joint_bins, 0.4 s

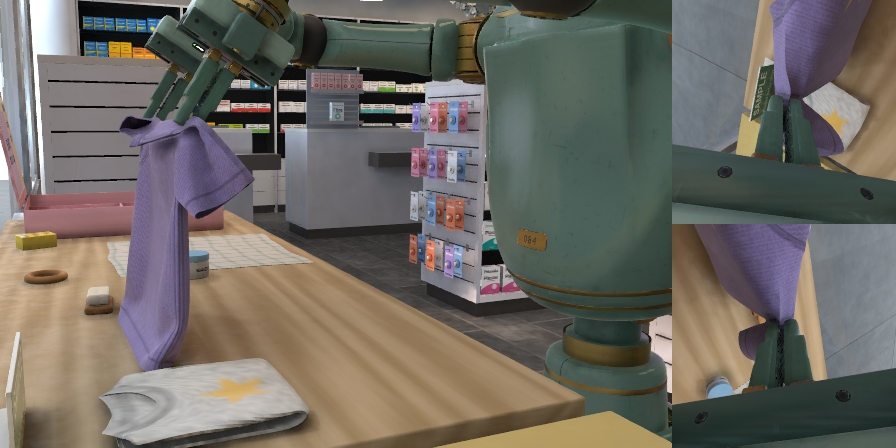R joints 102 38 -84 92 96 -95 -6, 636 -198 272, 53 0 -85, 85 -1 53, 4. L joints 100 13 -81 78 93 -104 7, 636 34 270, 53 0 -85, -85 -1 -53, 4. Torso joints 307. Base. Camera 781 738 267, -40 -90 -15, -91 40 1

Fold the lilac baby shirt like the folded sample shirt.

122 147 116 174 114 131 158 0 120 142 116 176 124 122 166 14 129 128 128 128
